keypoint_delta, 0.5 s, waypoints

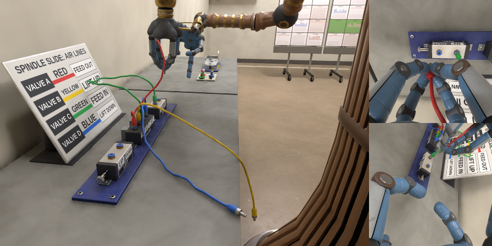R -10 200 1335, -35 49 -80, -92 -2 39, 27, tips 0 -24 163, 146 0 157, 0 23 163, -146 0 158. L -80 211 1140, -5 99 10, 56 11 -82, 7, tips 0 13 178, 13 -1 179, -1 -14 178, -14 0 179. Base. Camera 414, 0 38 93, 100 0 0

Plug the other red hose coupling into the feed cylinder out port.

R500500500495501502504501498t500500500i500500500m500501500r500500500 L476563499491498488499502476t499469477i455506461m505543463r545498462 B500500500
